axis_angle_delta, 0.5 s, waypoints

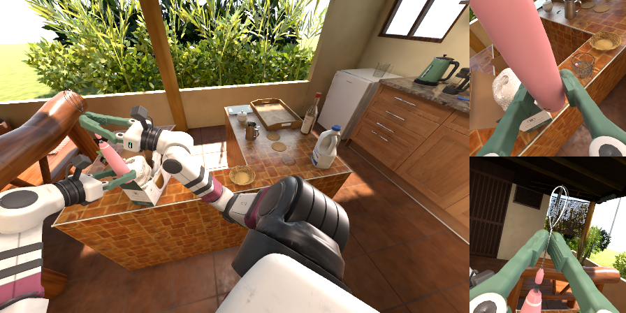R 562 -163 478, 75 53 40, 57 -82 0, 1. L 569 -163 290, 15 -89 -42, -98 -17 0, 32. Camera 96 -71 660, 40 -63 -67, -84 -54 0

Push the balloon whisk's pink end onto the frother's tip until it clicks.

right position: 0.4 0.2 -0.7; rotation: -0.15 0.92 0.36 0.1; gripper: 0.0
left position: 0.0 0.0 0.0; rotation: -0.55 -0.05 0.83 0.1; gripper: 0.0
